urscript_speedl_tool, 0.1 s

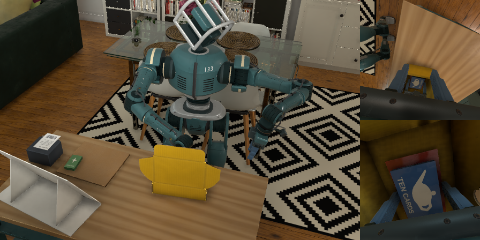R 25 1224 1263, -1 100 -1, 19 1 98, 89. L 305 1041 1241, -27 96 5, -19 0 -98, 45. Base. Camera 1252, 1 58 82, 100 -1 0

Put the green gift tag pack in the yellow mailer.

speedl(in_tool([0.002, 0.002, -0.150, 0.00, 0.00, 0.00]), a=5) # right
rq_move(48) # right
speedl(in_tool([0.000, 0.000, 0.000, 0.00, 0.00, 0.00]), a=5) # left
rq_move(150) # left
set_base([0.000, 0.000, 0.00])
